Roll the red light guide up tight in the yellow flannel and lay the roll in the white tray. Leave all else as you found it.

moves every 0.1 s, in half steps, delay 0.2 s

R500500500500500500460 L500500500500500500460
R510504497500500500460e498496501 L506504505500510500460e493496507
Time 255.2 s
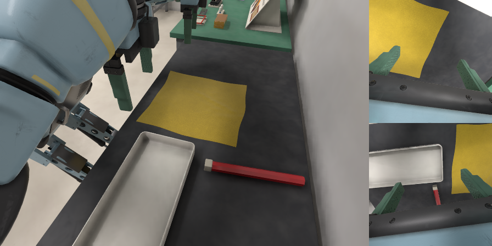C546 R477559328500600500518500598110e450540265 L505572418500600501517499599110e498551486

R527512493500500500460e496496498 L518508514500526500460e490484524
R542520490500500500460e494490499 L529512523500534500460e482478533
R552524490500500500473e493482500 L538516529500538500471e479478535
R555526487e495480504 L542518531500538500500e479480532
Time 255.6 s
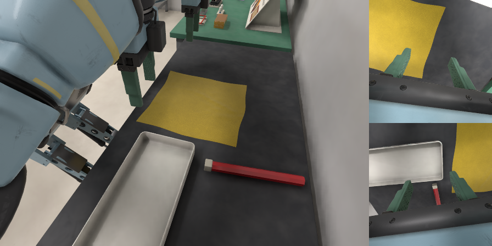C546 R482561326500600500518500598057e450539265 L508573420500600501533499595058e496548490

R557526486e497480507 L539516531499538498500e482480530
R557526486e506486508 L541516530499538498500e479482525
R557526486e514500509 L543518528500538500500e486494518
R557526486 L544520527500538500500
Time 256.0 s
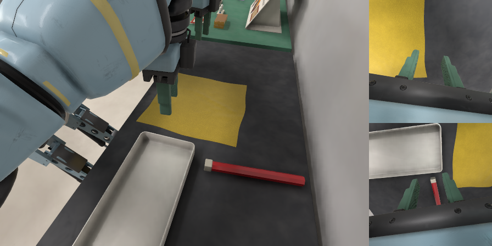C546 R495567324500600500518500598044e449535266 L517577427500600500558500581044e492544496

R558528488 L545520522502538499500
R558528488 L546520516500536497500
R557526486 L547520510499538498500
R555526487 L548522502500538500500
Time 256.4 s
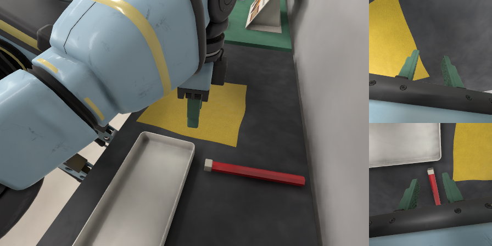C546 R507573321500600500518500598044e454538269 L527582432500600501579500562044e492546497

R557526486 L548520495500538500500
R557528486 L547520486500538500500
R555528487 L546520482500538497500
R555530487e526506526 L545520477500538497500
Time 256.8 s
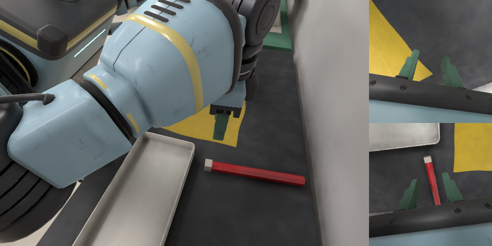C546 R520578318500600501518499598044e460541274 L537586432499600500593501537044e495549493

R555530487 L543518474500536500500
R555530487 L541518471500536500500
R552534487 L542518470499538498500
R547538490 L542518470499538498500e514496458
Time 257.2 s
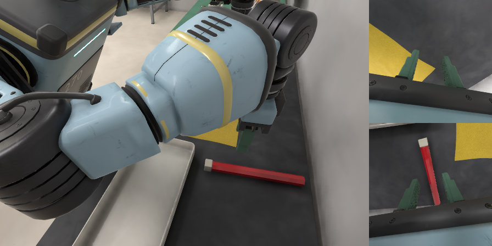C546 R532585315500600501518500598044e465544280 L547590427499600500600501509044e499551484

R540544491 L539516469500538497500e516496451
R528544494 L536514471500538497500
R512542496 L530514476500538500500
R503528500 L519508486500526500500
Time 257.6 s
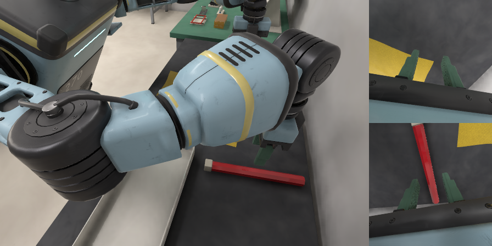C546 R541594313500600500518500598044e470548285 L556594420500600500598500480044e502551474

R497512500 L506502495499512498500
R498502501
R498500501498500501500
R500500500
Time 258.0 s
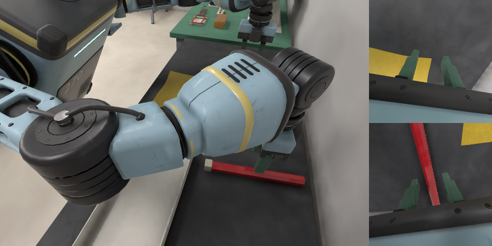C546 R541598313500600500518500598044e470550285 L558595419500600500595500468044e503552471

R502498499500500500500
hold
R498512497
R493534493
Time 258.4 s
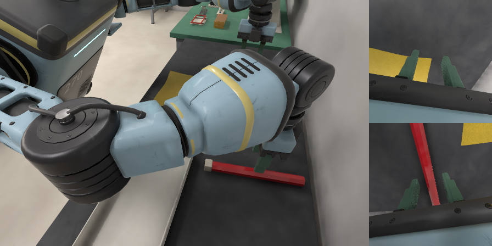C546 R541598313500600500518500598044e470550285 L558595418500600500595500468044e503552471

R491548491500502500500
R495550494
R499544498
R500536500
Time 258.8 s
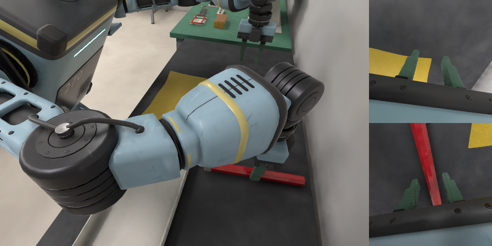C546 R540606312500600500519500598044e469554282 L558595418500600500595500468044e503552471

R500520500
R500508500
hold
R500500500500502500460
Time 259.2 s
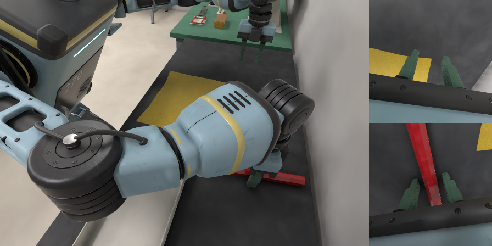C546 R540611312500600500519500598044e469557282 L558595419500600500595500468044e503552471

R500500500500502500460
R500500500500500500460
hold
hold
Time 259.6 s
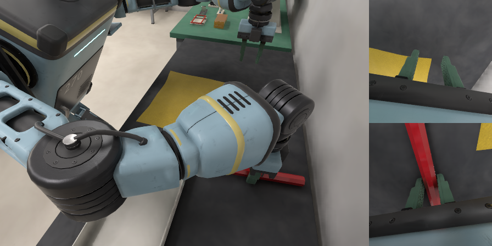C546 R540611312500600500520500598022e469557282 L558595419500600500595500468044e503552471

hold
R500494500
R500472500
R500448500
R500442500
R500448500 L500500500
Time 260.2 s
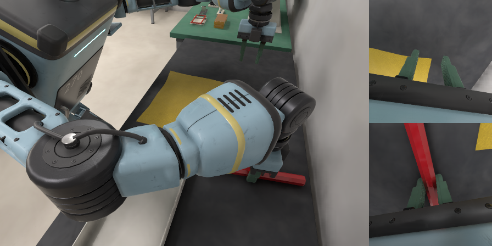C546 R540608312500600500519500598021e469554282 L558595418500600500595500468044e503552471

R501470502
hold
hold
hold
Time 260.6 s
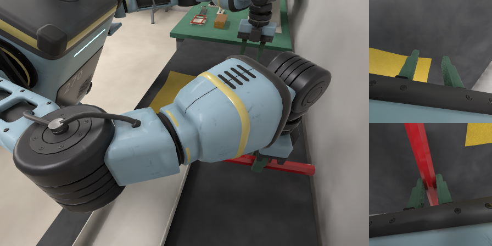C546 R540599312500600500519500598021e469551283 L558595419500600500595500468044e503552471

R497498520500516500500 L500500503500500500492
R493498542500532500500 L502500506
R493498555500536500500e509490516 L502500506
R492498557500536500500
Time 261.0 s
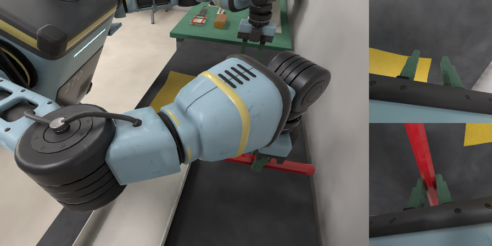C546 R539599315500600500527500596021e470551284 L558595419500600500595500468036e503552471

R491496559500536500500
R491498559500538500500
R492498560500538500500
R492498560500536500500
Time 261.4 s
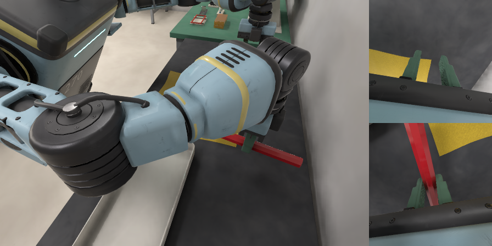C546 R537599327500600500553500585021e472549289 L558595419500600500595500468036e503552472

R491498559500536500500
R491498559500538500500
R491498559500538500500
R490498561502536499500
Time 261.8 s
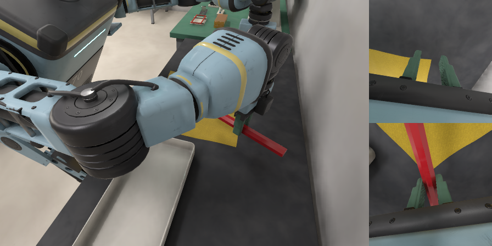C546 R535598340500600500575500567021e475549295 L558595419500600500595500468036e503552472

R492500560502536499500
R492500560500536500500
R492500560500536500500
R491502559500538500500
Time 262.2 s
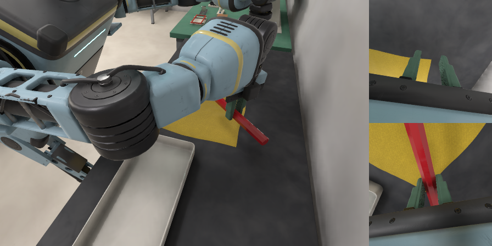C546 R533598354500600500590500543021e478548302 L558595419500600500595500468036e503552472

R491504559500538500500
R491508559500536500500e511492539
R491516556500536500500
R494524549500538500500
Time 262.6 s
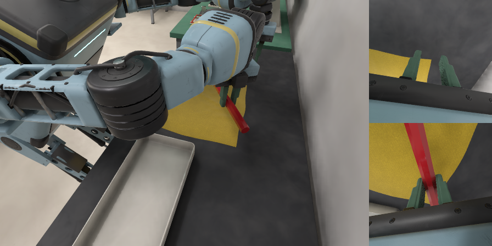C546 R531599367500600500599500516021e480548311 L558595419500600500595500468036e503552472

R496538535500538500500
R497550517499536498500
R499542506500536497500
R498526501502534499500
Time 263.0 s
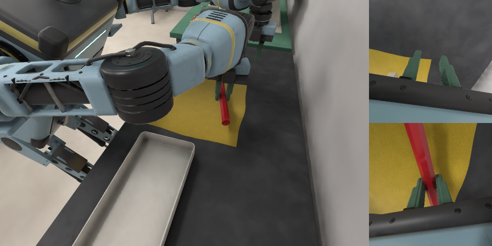C546 R530606376499600500599501488021e482551316 L558595419500600500595500468036e503552472

R500510500500522500500
R500504500498508501515
hold
hold
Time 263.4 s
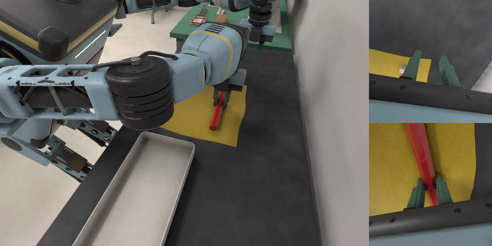C546 R530611376500600500595500468021e482552316 L558595419500600500595500468036e503552472

hold
hold
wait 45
R500494500
R500470500
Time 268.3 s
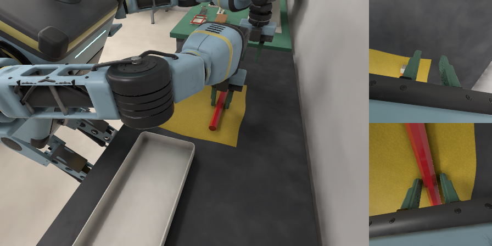C546 R529611376500600500595500468036e482552316 L558595419500600500595500468036e503552472

R501446494 L500502497
R507444473 L495508479
R513458446 L488518459e505500476
R518478423 L486526443
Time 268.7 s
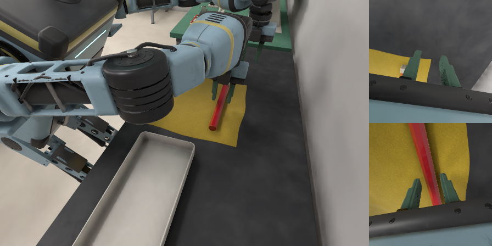C546 R530602374500600500595500468036e481548315 L558596418500600500595500468036e503553471

R521496413 L483530436
R522510410 L482534434
R521514416 L485528435
R513528439 L486526443
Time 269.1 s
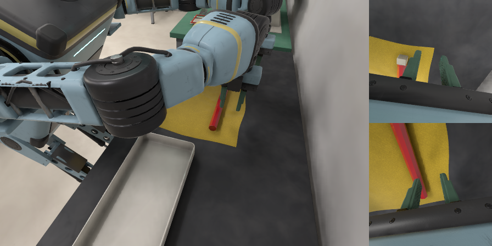C546 R535600356500600500595500468036e478547304 L555602404500600500595500468036e505555462

R508538467 L488520457
R503526488500500500500 L494510477
R500508497
hold
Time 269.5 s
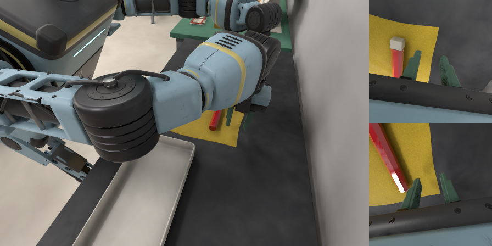C546 R537606347500600500595500468036e477551299 L553606395500600500595500468036e505557455

hold
R499520498 L497520500
R498538497 L493538500
R498536497 L494538499
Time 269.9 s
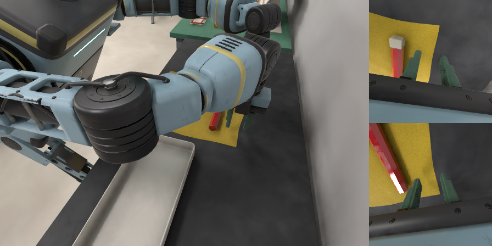C546 R537608347500600500595500468036e477551299 L552608395500600500595500468036e505558456

R500522500 L499522498e502504499
R500516500 L500512500
hold
hold
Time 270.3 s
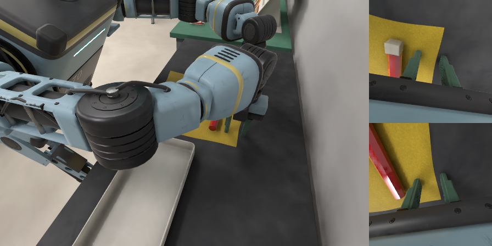C546 R536611347500600500595500468036e477554298 L551613395500600500595500468035e505560456

hold
R500514500 L502506499
R500510500 L502508499
hold
R500510500499500498464 L501508502500500500464
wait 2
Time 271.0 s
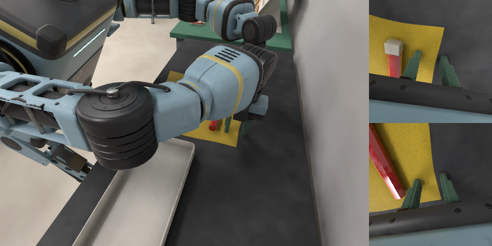C546 R536611347500600500595500468034e477554298 L551613395500600500595500468029e506560456

L503508498
hold
R503510498
R503508498 L503506500
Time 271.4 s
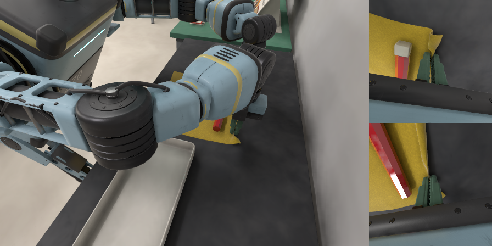C546 R536611347500600500595500468002e477553298 L551613395500600500595500468005e505560456

R503494498 L503492500
R503482498 L503480500
R502482499 L500480500
hold
hold
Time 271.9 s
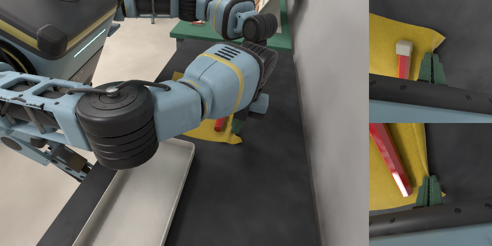C546 R537609347500600500595500468002e477552298 L552611395500600500595500468002e506559456

hold
R488474504495500486500 L492474503495500486500
R474450509490500473500 L480448507492498471500
R458446513489500464500 L463444514487498465500
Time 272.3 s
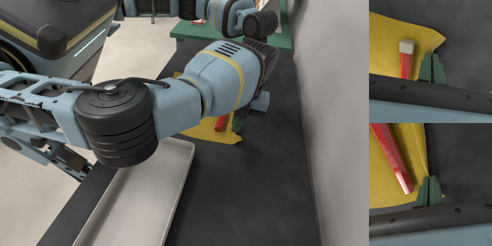C546 R536608347501600499595499468002e476551297 L551610395501600500595499468002e505558459

R450462516487500465500 L451462518487500465500
R447482519488500467500 L448484520488500467500e481492580
R447502519488500467500 L448504520488500467500e480500568
R453520517488500467500 L453522517488500467500
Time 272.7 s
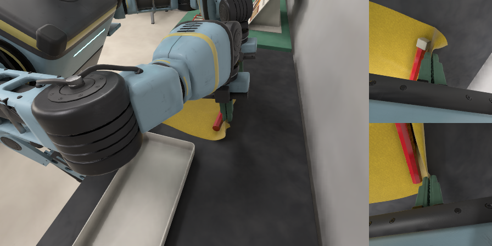C546 R527598350528596491591471469002e471542289 L543599398528596491591471470002e502555477

R464530511488500467500 L465532513488500467500
R477542506488500467500e509508513 L480542507488500467500
R491540504488500469500e514510519 L492540503489500468500
R497524502493500480500 L497524502493500480500
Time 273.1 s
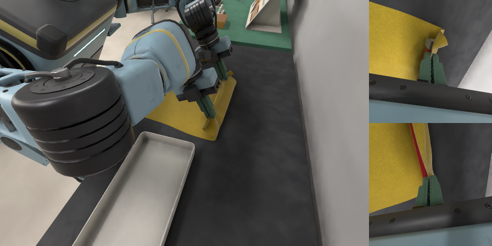C546 R518603353551584483580446473002e471542290 L534604401551584483580446474002e498560487

R500508500497500492514 L498508501497500492514
R500502497500500500512 L500502500500500500512
R500500500
R500500500500500500500
